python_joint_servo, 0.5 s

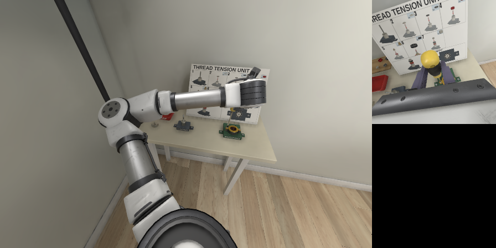R joints -39 102 69 128 121 86 -76, 726 -204 207, 80 -19 -57, -24 -97 0, 33. Torso joints 537. Base. Head 1 42. Camera 253 2 496, 74 1 -67, 2 -100 0
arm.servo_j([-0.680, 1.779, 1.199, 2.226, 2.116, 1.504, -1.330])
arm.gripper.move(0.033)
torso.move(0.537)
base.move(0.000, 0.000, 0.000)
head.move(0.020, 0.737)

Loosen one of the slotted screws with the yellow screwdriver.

arm.servo_j([-0.495, 1.885, 1.295, 2.124, 2.114, 1.803, -1.661])
arm.gripper.move(0.000)
